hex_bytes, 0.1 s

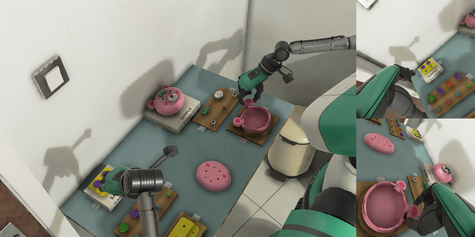R 188 977 877, 0 100 0, -97 0 -23, 17, tips 15 24 124, 15 68 125, 7 45 63, -10 42 56, -22 42 51. L -182 818 436, 0 100 0, 76 0 -65, 96, tips 15 12 123, 21 -106 124, 4 -106 125, -13 -107 122, -28 -104 102. Base. Camera 1044, -5 77 64, 100 7 0

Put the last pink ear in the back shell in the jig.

7F67E88198008027E7FAA800800800800800800800800800800800800800800800800800800800800800000800800800800800800800800800800800800800800800800800800
